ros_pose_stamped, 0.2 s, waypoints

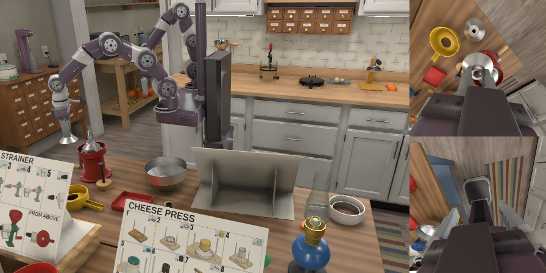R 283 -35 1107, 0 0 -100, 0 -100 0, 94. L 403 517 1044, 0 0 -100, 56 -83 0, 27. Base. Camera -608 1532 1588, 31 -86 -40, -94 -33 -1
right_pose: {position: {x: 0.2826, y: -0.0346, z: 1.1068}, orientation: {x: 1.000, y: 0.000, z: 0.000, w: 0.001}}
right_gripper: {position: 0.0940}
left_pose: {position: {x: 0.4034, y: 0.5168, z: 1.0440}, orientation: {x: 0.956, y: 0.292, z: 0.000, w: 0.001}}
left_gripper: {position: 0.0267}
base: {forward: 0.0000, left: 0.0000, turn_left: 0.000}

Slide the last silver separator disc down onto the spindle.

right_pose: {position: {x: 0.2826, y: -0.0354, z: 1.1067}, orientation: {x: 1.000, y: 0.000, z: -0.001, w: 0.000}}
left_pose: {position: {x: 0.3945, y: 0.4848, z: 1.0711}, orientation: {x: 0.960, y: 0.280, z: -0.005, w: 0.001}}
left_gripper: {position: 0.0000}
base: {forward: -0.0001, left: -0.0001, turn_left: 0.000}
